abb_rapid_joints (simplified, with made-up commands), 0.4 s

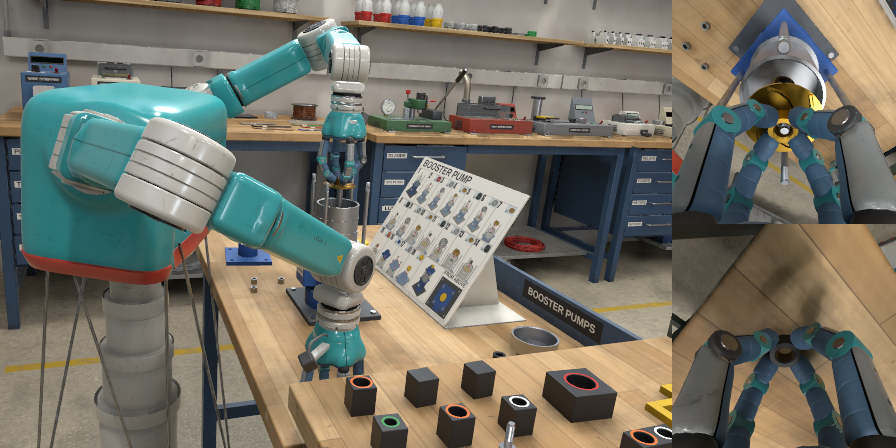R joints 82 73 -99 112 87 -61 -58, 417 -329 14, -1 0 -100, -40 92 0, 18, tips 0 -15 124, 16 0 124, 0 16 124, -15 0 124. L joints 121 42 -88 102 -59 80 103, 391 50 270, 0 -1 -100, 92 39 -1, 15, tips 0 14 122, 15 0 122, 0 -15 122, -14 0 123. Torso joints 351. Base. Camera 442 -1094 498, -4 96 -27, 100 7 7
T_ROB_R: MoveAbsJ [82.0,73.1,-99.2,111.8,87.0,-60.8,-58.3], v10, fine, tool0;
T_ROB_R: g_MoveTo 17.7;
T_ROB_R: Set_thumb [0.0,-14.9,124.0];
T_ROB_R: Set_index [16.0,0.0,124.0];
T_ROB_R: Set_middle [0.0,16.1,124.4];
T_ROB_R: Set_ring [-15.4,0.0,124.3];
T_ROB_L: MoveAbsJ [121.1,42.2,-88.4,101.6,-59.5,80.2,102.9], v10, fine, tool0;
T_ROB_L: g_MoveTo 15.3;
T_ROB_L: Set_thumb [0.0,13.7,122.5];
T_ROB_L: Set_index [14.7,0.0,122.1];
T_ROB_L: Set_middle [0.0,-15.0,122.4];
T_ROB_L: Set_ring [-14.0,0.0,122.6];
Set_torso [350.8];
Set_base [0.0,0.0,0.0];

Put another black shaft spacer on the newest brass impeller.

T_ROB_R: MoveAbsJ [81.9,73.2,-99.3,112.0,86.9,-60.8,-58.2], v10, fine, tool0;
T_ROB_R: g_MoveTo 0.1;
T_ROB_R: Set_thumb [0.0,-1.7,115.1];
T_ROB_R: Set_index [-3.1,0.0,111.9];
T_ROB_R: Set_middle [0.0,-3.8,111.5];
T_ROB_R: Set_ring [4.6,0.0,111.3];
T_ROB_L: MoveAbsJ [118.0,41.1,-90.6,104.4,-63.4,75.9,105.0], v150, fine, tool0;
T_ROB_L: g_MoveTo 0.3;
T_ROB_L: Set_thumb [0.0,1.4,115.9];
T_ROB_L: Set_index [-3.3,0.0,112.0];
T_ROB_L: Set_middle [0.0,3.2,112.3];
T_ROB_L: Set_ring [5.2,0.0,111.6];
Set_base [-0.2,0.0,0.0];
